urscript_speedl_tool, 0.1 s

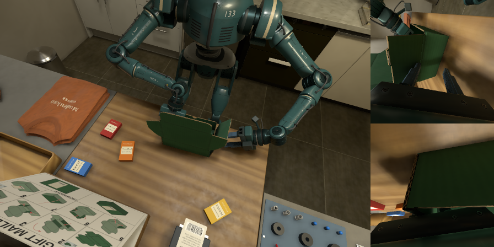R -42 772 453, -24 82 -52, 95 10 -28, 24. L 209 729 390, -87 47 12, 46 88 -15, 56. Base. Camera 1594, 4 84 54, 100 -5 0

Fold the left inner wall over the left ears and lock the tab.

speedl(in_tool([0.000, 0.000, 0.000, 0.00, 0.00, 0.00]), a=5) # right
rq_move(198) # right
speedl(in_tool([-0.017, 0.065, -0.120, -0.02, 0.24, -0.01]), a=5) # left
rq_move(125) # left
set_base([0.000, 0.000, 0.00])
